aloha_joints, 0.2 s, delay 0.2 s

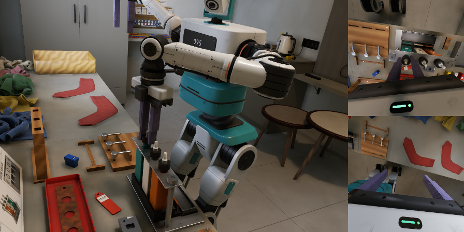R joints 149 57 -108 106 130 -112 52, 330 -282 1194, 0 0 -100, 0 -100 0, 128. L joints 95 49 -88 101 -86 95 62, 469 236 961, 1 0 -100, -16 99 0, 31. Torso joints 346. Base. Camera 844 889 1362, -53 -75 -40, -84 53 10
[1.661, 0.849, -1.536, 1.757, -1.497, 1.656, 1.075, 0.24, 2.604, 0.986, -1.881, 1.848, 2.274, -1.957, 0.914, 1.00, 0.346, 0.000, 0.000, 0.000]

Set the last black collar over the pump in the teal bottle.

[1.645, 0.850, -1.520, 1.756, -1.505, 1.662, 0.124, 0.00, 2.603, 0.987, -1.881, 1.849, 2.274, -1.956, 0.914, 1.00, 0.347, 0.000, 0.000, 0.000]
